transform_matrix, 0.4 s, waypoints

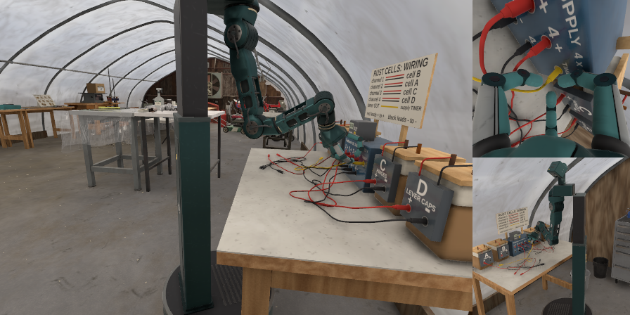R 430 -277 111, 56 -42 -71, -3 -87 49, 27, tips 0 -24 136, 18 10 136, -18 11 137. Base. Camera -248 -925 327, 32 92 -25, 95 -32 2
matrix: 0.831 -0.032 0.556 0.430 0.251 -0.870 -0.425 -0.277 0.497 0.492 -0.714 0.111; gripper: 0.027; thumb: 0.000 -0.024 0.136; index: 0.018 0.010 0.136; middle: -0.018 0.011 0.137
base: 0.000 0.000 0.000

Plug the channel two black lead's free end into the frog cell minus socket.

matrix: 0.822 -0.055 0.567 0.414 0.246 -0.863 -0.441 -0.264 0.513 0.502 -0.696 0.138; gripper: 0.025; thumb: 0.000 -0.021 0.136; index: 0.019 0.010 0.137
